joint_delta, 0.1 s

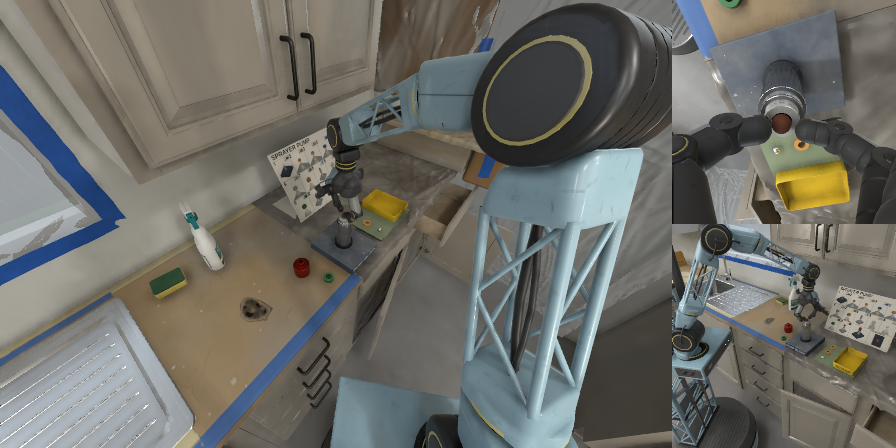R joints -9 23 23 100 -10 60 -6, 628 292 1095, 0 0 -100, 74 67 0, 20, tips 0 -23 158, 30 123 159, 0 20 160, -30 124 157. Torso joints 485. Base. Head 10 44. Camera 22 217 1640, 71 12 -70, 17 -99 0

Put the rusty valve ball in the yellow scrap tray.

R501500500506501489499499t500500499i500503497m500500500r500500501 B500500500
